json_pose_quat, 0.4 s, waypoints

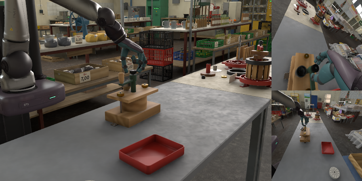R 424 303 205, -1 -1 -100, 52 85 -1, 38, tips 15 20 124, 24 73 125, 7 73 125, -9 40 66, -21 39 59. Base. Camera 1155 -554 446, -62 74 -28, 77 64 -1
{"arm": {"position": [0.424, 0.303, 0.205], "rotation": [0.003, -0.273, -0.962, 0.005], "gripper": 0.038, "thumb": [0.015, 0.020, 0.124], "index": [0.024, 0.073, 0.125], "middle": [0.007, 0.073, 0.125], "ring": [-0.009, 0.040, 0.066], "little": [-0.021, 0.039, 0.059]}, "base": [0.000, 0.000, 0.000]}

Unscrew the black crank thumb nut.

{"arm": {"position": [0.423, 0.304, 0.206], "rotation": [0.002, -0.514, -0.858, 0.006], "ring": [-0.009, 0.040, 0.067], "little": [-0.021, 0.039, 0.060]}}
